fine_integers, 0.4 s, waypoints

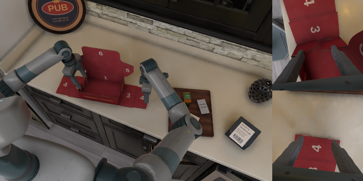R 649 -164 47, 0 -2 -100, -100 -7 0, 74. L 619 219 84, 1 -15 -99, 100 1 1, 72. Base. Camera 14 -276 1151, 50 14 -85, 26 -96 -1
64868,-16422,4654,22877,-21337,183,7431,61921,21918,8410,21317,21532,-1494,7187,0,0,0

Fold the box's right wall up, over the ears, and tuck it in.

65027,-18635,3716,22870,-21330,175,7431,61727,22047,7349,21350,21612,-1519,7252,0,0,0
